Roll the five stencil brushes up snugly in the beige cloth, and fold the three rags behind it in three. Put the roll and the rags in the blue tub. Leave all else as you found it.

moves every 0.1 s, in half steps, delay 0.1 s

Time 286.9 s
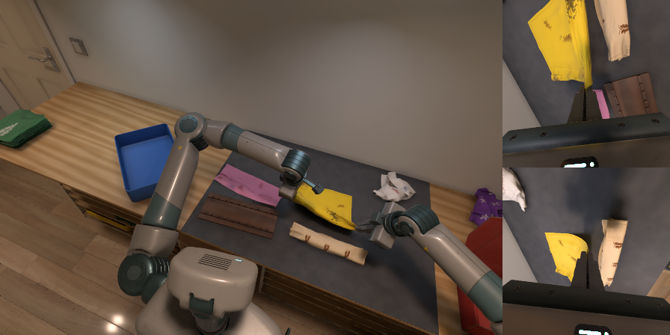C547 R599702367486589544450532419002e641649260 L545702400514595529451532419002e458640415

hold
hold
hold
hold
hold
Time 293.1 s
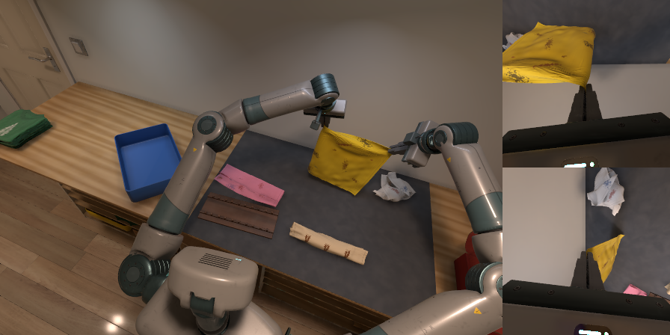C547 R626657417498578563457556429002e628633295 L575656449530583548407515532002e475630403

hold
hold
hold
hold
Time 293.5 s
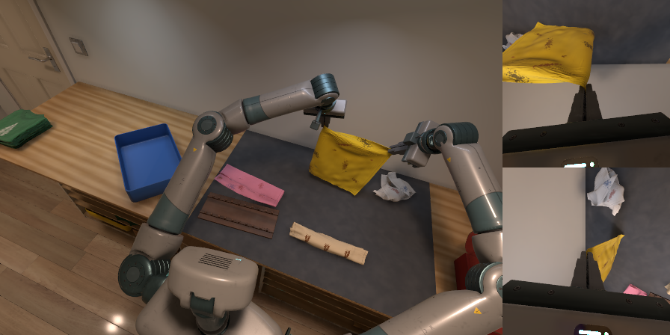C547 R626657417498578563457556429002e628633295 L575656449530583548407515532002e475630403

hold
hold
hold
hold
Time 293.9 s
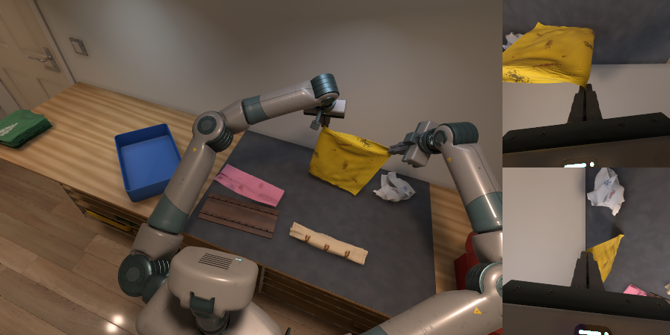C547 R626657417498578563457556429002e628633295 L575656449530583548407515532002e475630403

hold
hold
R502494498e495494506 L494506501500496500500
R502488500e491490507 L498514502498494498500
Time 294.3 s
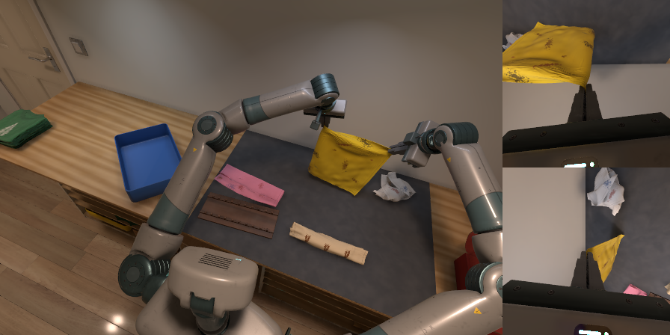C547 R626657417498578563457556429002e628633295 L575656449530583548407515532002e475630403

R500484502 L500522502498492498500
R500482502 L502526500496492496500
R500482502 L502526500496490496500
R498482502 L502524500496490496500
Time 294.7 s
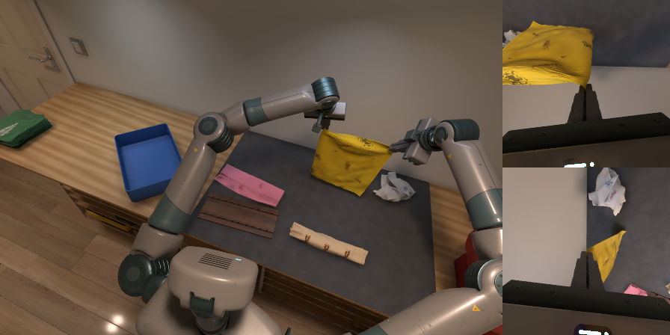C547 R627654418498578563457556429002e627631295 L575659450530583548406517528002e476631404

L500516500
hold
hold
hold
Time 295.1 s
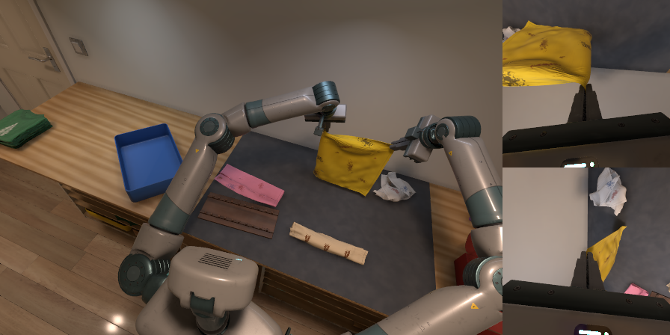C547 R627653419498578563457556429002e626630296 L576662450529583548405519525002e476633404

hold
hold
hold
hold
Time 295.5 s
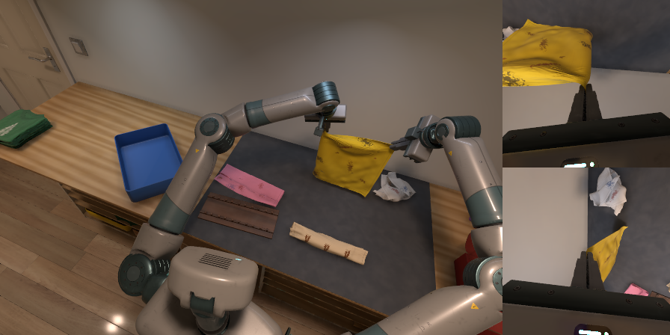C547 R627653419498578563457556429002e626630296 L576662450529583548405519525002e476633405

hold
hold
hold
hold
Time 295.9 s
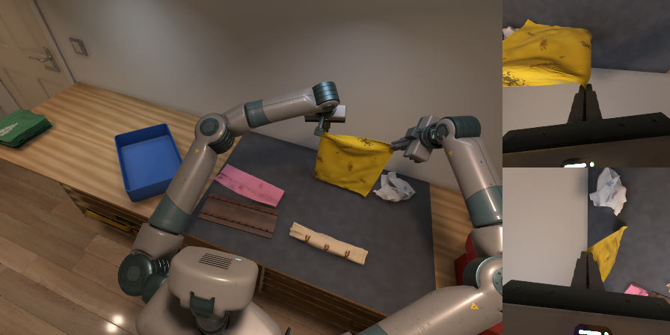C547 R627653419498578563457556429002e626630296 L576662450529583548405519525002e476633405

hold
hold
hold
hold
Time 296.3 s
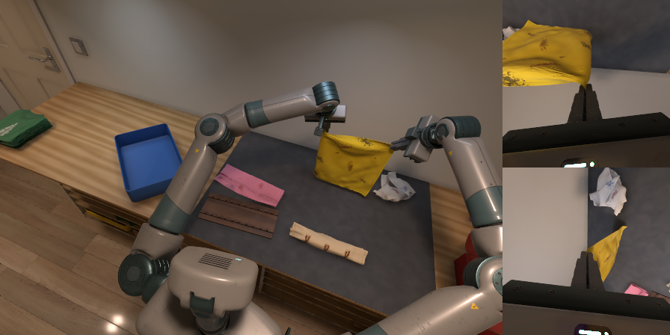C547 R627653419498578563457556429002e626630296 L576662450529583548405519525002e476633405

hold
hold
hold
R501500512504500496500 L500500516503496494500
R505502527509500495500 L506500535505492489500
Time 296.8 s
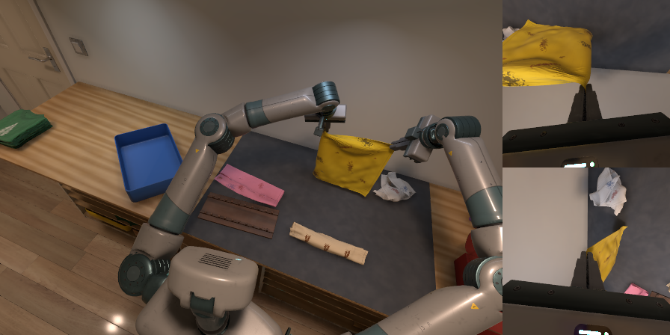C547 R627653419498578563457556429002e626630296 L576662450529583548405519524002e476633405

R509506545513500493500 L514504556508490485500
R514510556513500491500 L518504570508490485500
R515512562513500491500 L520506579510488483500
R515512562515500492500 L521506581510488483500e522524500
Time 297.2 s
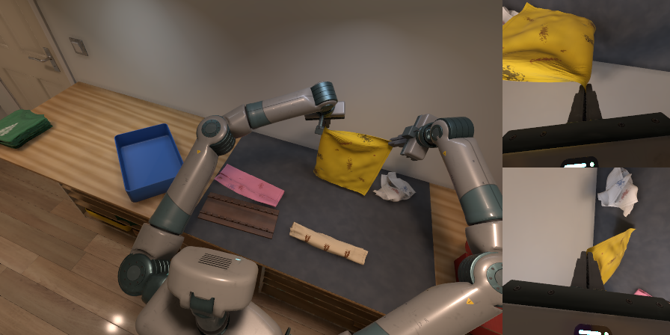C547 R629654426501574567459561433002e626632299 L579663459532579552405525520002e477635406

R512514558515500490500 L518508572510488483500
R509518547513500491500 L514510560508488483500
R500534520 L503524530504488486500
R489552495 L492540503497488490500
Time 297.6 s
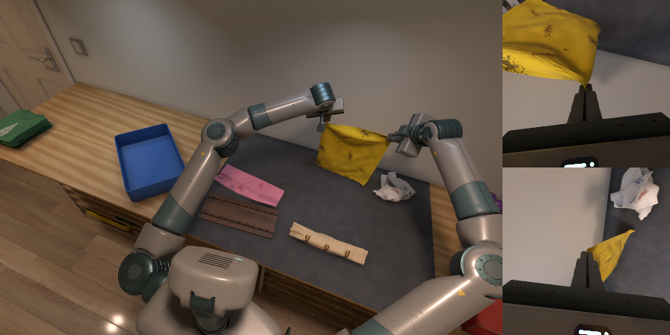C547 R631657435504569572462568437002e626635304 L582665470535574558407533515002e480639406

R479568472500500500500 L482558478493488491500
R472578459496500504500e526522465 L474564465491488493500
R465578450492500503500 L469566452487488495500
R462574444489500505500 L463564448485486494500
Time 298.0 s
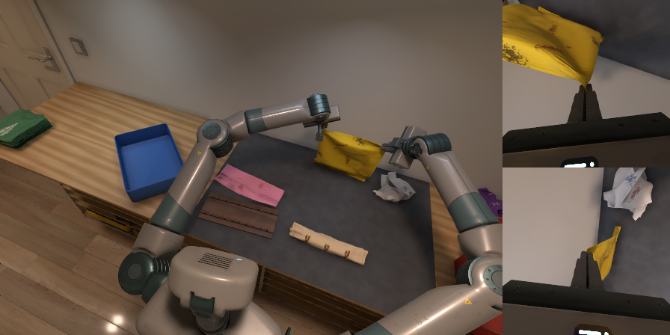C547 R628669431504569572461568437002e629639299 L580674468535573558408538508002e476642410

R458570439487502505500 L458562439482486496500
R457568435487502505500 L457560435480484496500e466516518
R455566431488502503500 L455558431480484496500e464516518
R453566429488502503500 L453560429482484496500e468514517
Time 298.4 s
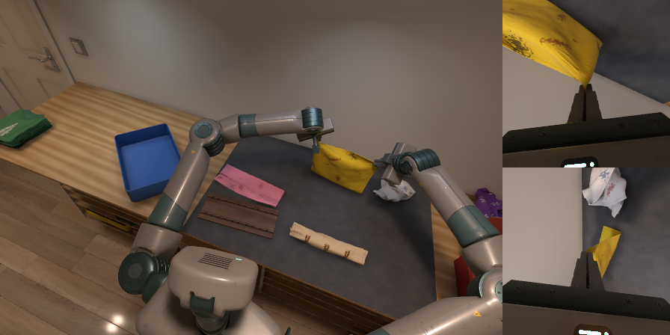C547 R622680422503574568459563434002e633640293 L574684458533578554409541496002e469645414

R452570426490504501500 L452562426485484494500
R450572426492504499500 L450566424489484493500
R448574422494504497500 L448568424491484491500
R448574420494504495500e512510463 L448568422491484491500
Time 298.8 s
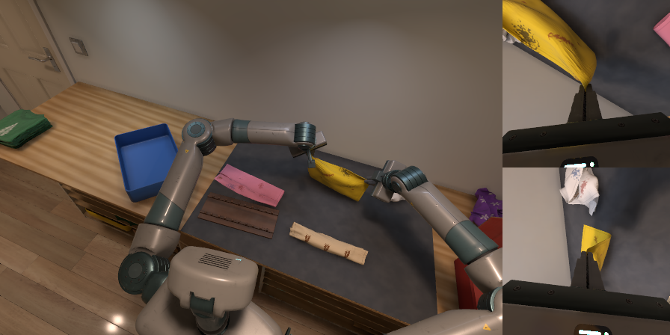C547 R615692410505577564458560432002e636642286 L567694446531580551411544485002e462648417

R448572420495504493500e509508469 L448568420491482491500
R450572422495504493500e509510475 L450566422491482489500
R453568429497504494500e508512481 L452562426493482489500
R455562433499504494500 L455556433495484489500
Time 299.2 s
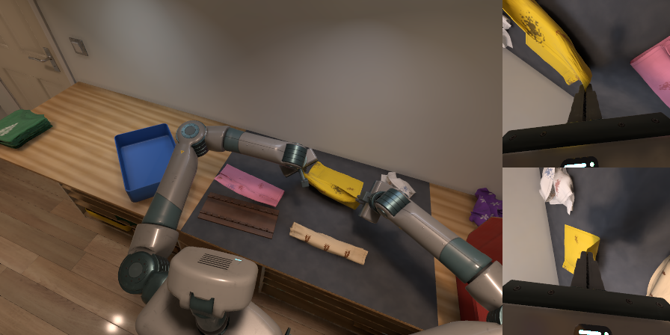C547 R608704397509578562458559431002e638643279 L559706434531580551416548475002e456652420

R457558437499504494500 L459552437495484489500
R460554439499504494500 L460552439495484487500
R464550444499506492500 L464548444495484487500
R467548448499506492500 L465546448495484487500
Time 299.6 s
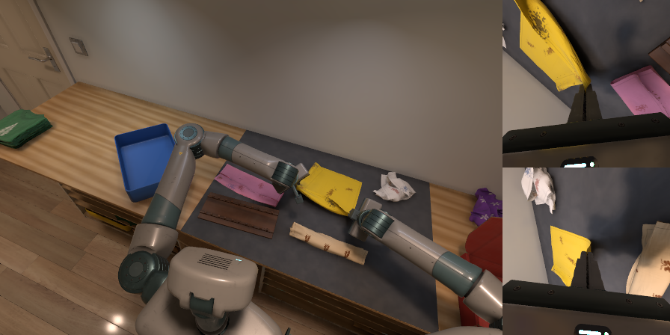C547 R601714387513578561459561432002e639646276 L553714424532579552422553467002e454656422

R470542459 L472542459495484489500
R475538467498504496500 L477538467495486489500e504526504
R483532476496504496500 L483534476495486491500e504522504
R486526480 L486528480495488493500
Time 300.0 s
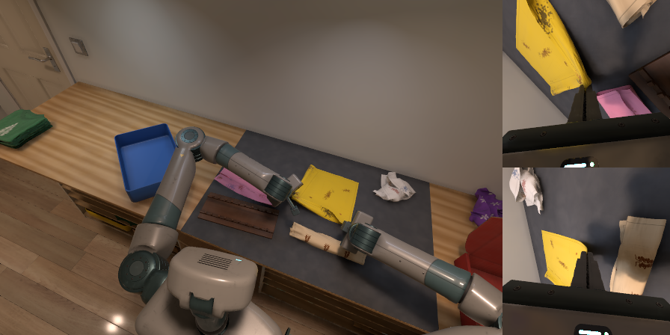C547 R597721380518578561459562433002e640649277 L549721417532579553429557459002e453661423

R491516487498502496500 L491518487
L495510491498496498500
L496502496
L496500498500498498500
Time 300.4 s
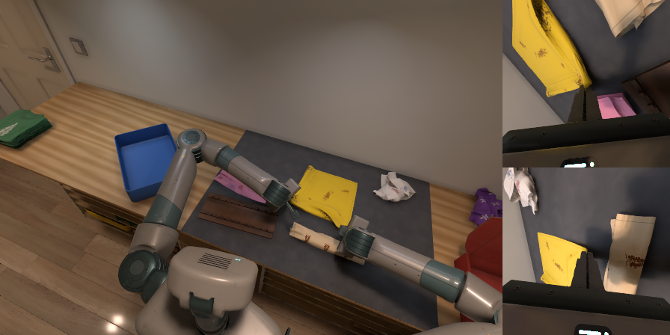C547 R596724379520578560459562433002e640649279 L548725415532579552432558455002e454663423

hold
L498498500
hold
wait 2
L498498500
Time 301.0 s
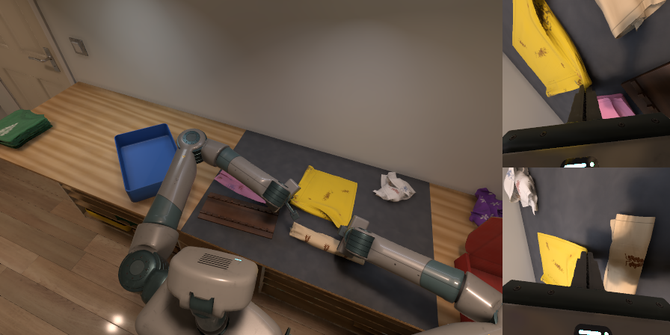C547 R596724379520578560459562433002e640649280 L548725415532579553432558455002e454663423

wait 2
R496496500500500500510 L496498500500500500510
R496496498500500500514 L494496499500500500517
R496494498 L492494497
R497492494 L488492497
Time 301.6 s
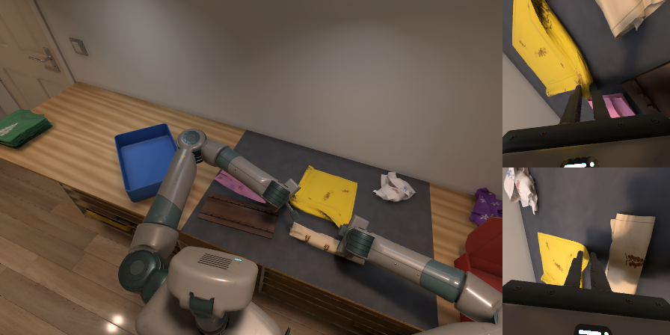C547 R596724379520578560459562433016e640649280 L548725415532579553432558455019e454663423

R495486489498502500500e494484499 L483486490498498500500
R494478483494502499500 L477478485496498500500
R490472481492504499500 L472472481494496499500
R490466481490504499506 L472466481492496499505
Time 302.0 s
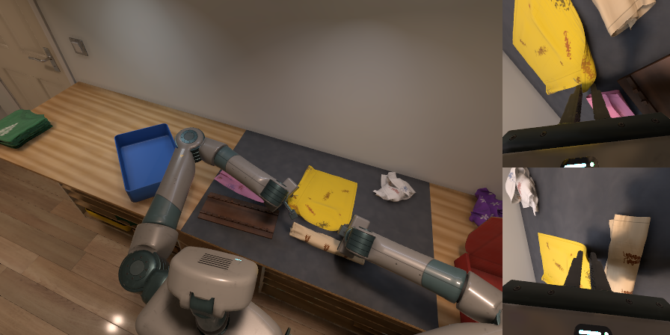C547 R596722377520579558459561432016e639647279 L545723414532579552433557453019e452662423

R493464489484504500500 L477462489486492502500
R498460498475504503504 L484458498479488506503
R501458506469506507500 L489454507473486507500
R503456512467506508504 L491452511471486509500
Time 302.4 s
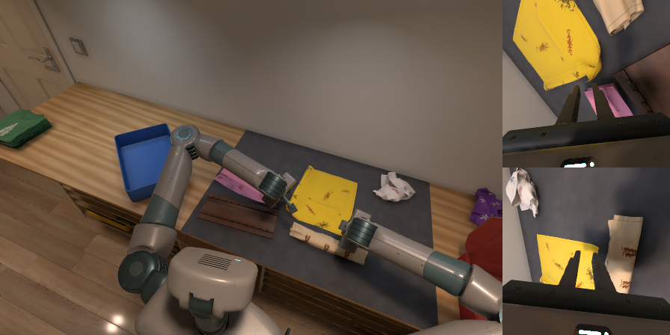C547 R595716375521584550457554428026e637641280 L542717412528584547434552446027e450659423

R503458512467506508500e467454543 L491456509471486509500
R499464510469506507500 L493462507473488507500
R500476504477504506500 L496474504481490504500
R498486502 L498484500490494503503
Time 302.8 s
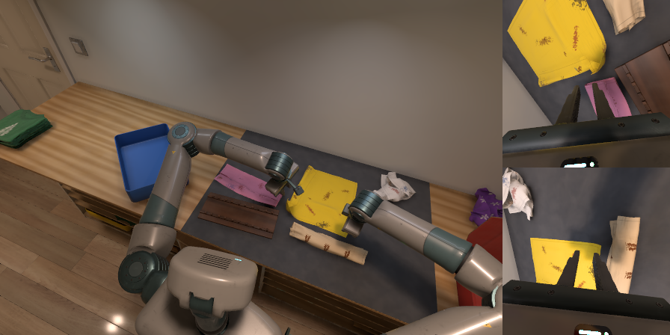C547 R596710377519593533452538421030e632634285 L541710414521592534437540433027e448656422

hold
hold
hold
hold
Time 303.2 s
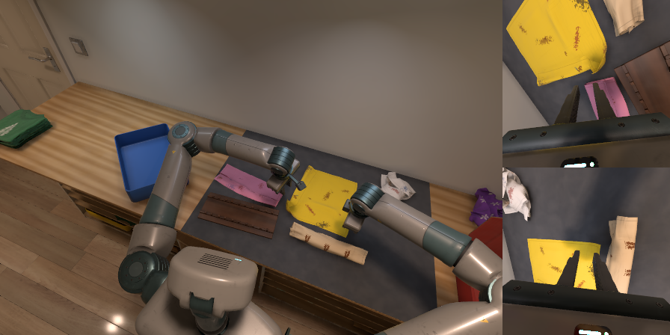C547 R596709377518594529451534420030e630632288 L541709414519593532438537431030e449655422

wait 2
R496506500494496503500 L505502492493512505500
R496514500487494507500 L512504483489524511500
R496522500481492510500 L523508474484532516500
R496528500479490512503 L530510467482536518500
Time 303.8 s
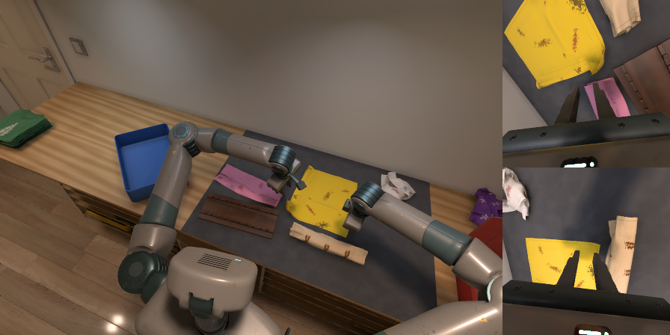C547 R596710378516595527452531418030e631633289 L542709413519594529433534433030e450655422

R496534502479490512500 L536512462482536520500
R496536502479490512500 L539512458482536520503e566508487
R494536501479490512500 L539512458482538520500e568510485
R496532502479490510500 L537510460482538520500e568510483
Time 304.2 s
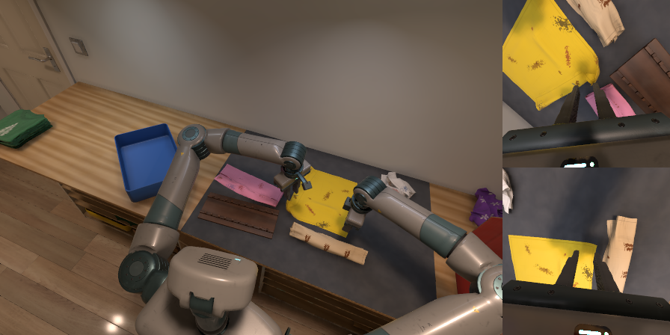C547 R596715378508598516455518413033e631636294 L547711408512598516418519446034e458657421

R494528499479490510500 L530508465480536520500
R494522499479490510500 L521506470482534518500
R494514497485494508500 L512504479487524513500
R496506500 L505502489
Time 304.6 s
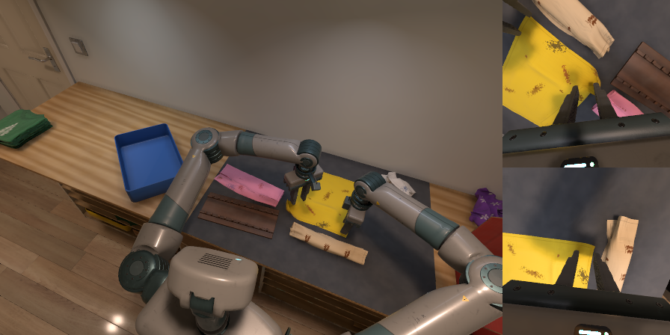C547 R595721378502600504459504409033e630640300 L553713402503600503407504462033e469658418

L500500496498506502500
L498498498
hold
hold
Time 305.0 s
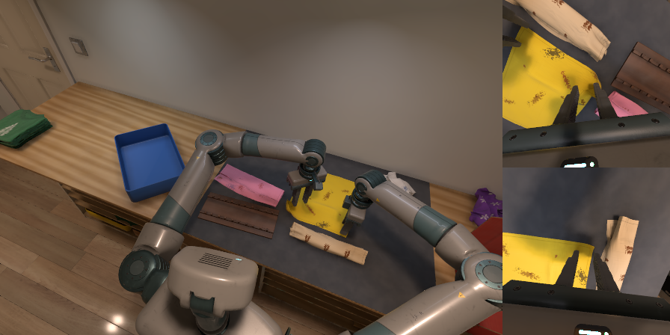C547 R595722378500600501460500408033e630641301 L554714401500600500405500468033e472659417

hold
hold
R498498500
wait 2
L509500513500486500514
L523502529500472500527
L539506545500462500500
L550508556500458500513
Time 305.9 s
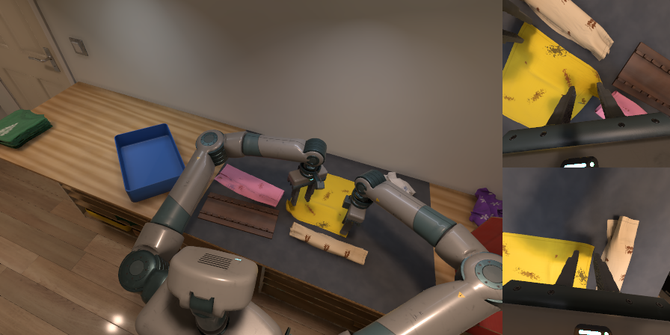C547 R595722378500600501460500408033e630641301 L556714403500600500407500463061e473659417

L557510567500458500500
L563512571500458498513e561504472
L564512575502456498500e566506467
L562514575502456498513
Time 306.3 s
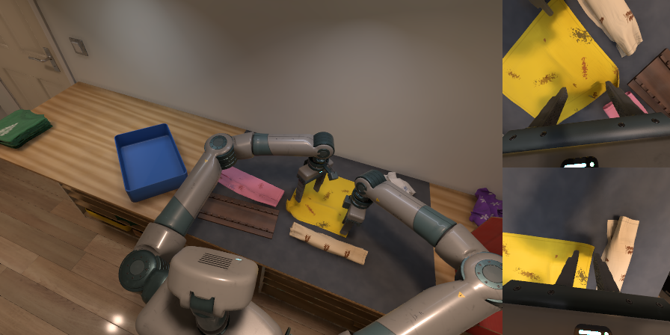C547 R595722378500600501460500408033e630641301 L565716413499600499418499442087e481660414

L559514571502456498500
L551518564502458498504
L539526552502466498500
L525536543502474498504
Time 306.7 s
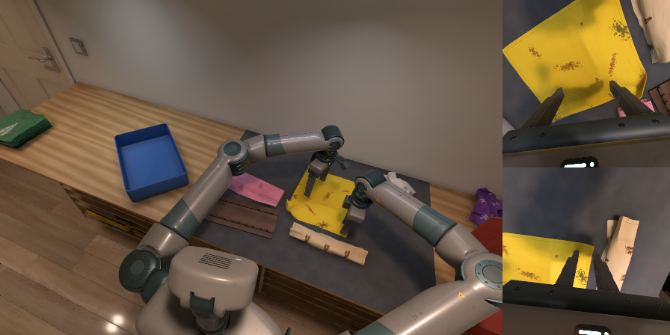C547 R595722378500600501460500408033e630641301 L575718424500600499435499424104e492662408

L515544532502480498500
L507544525502484498500
L500536516502488500500
L495524511
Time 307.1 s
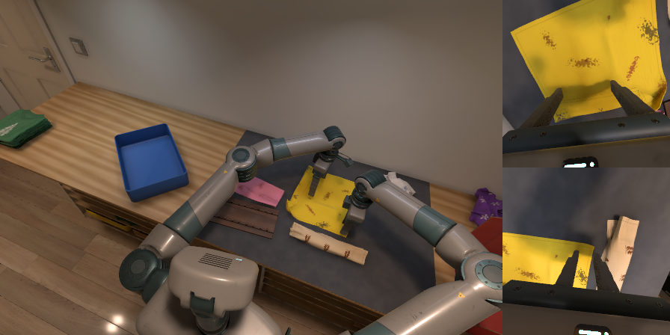C547 R595722378500600501460500408033e630641301 L578725431500600500446500416108e497666405

L491512507
L490508503
hold
hold
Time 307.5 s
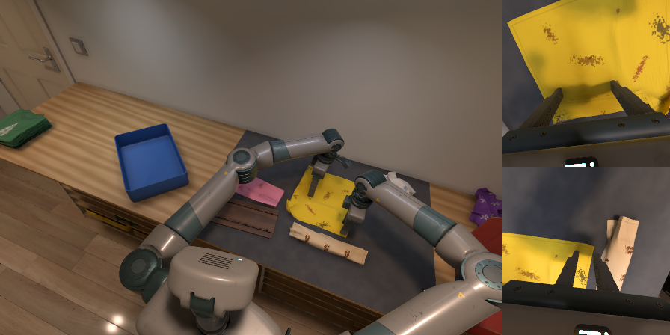C547 R595722378500600501460500408033e630641301 L578728432500600500448500415108e497668405

L496498500
hold
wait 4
L494498497
hold
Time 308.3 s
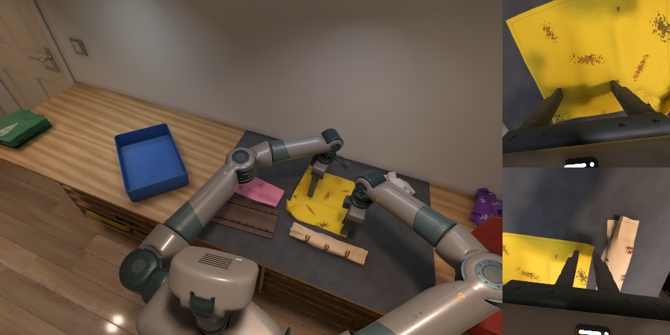C547 R595722378500600501460500408033e630641301 L578728433500600500448500415108e497668406

hold
hold
hold
L490498503
L483498508
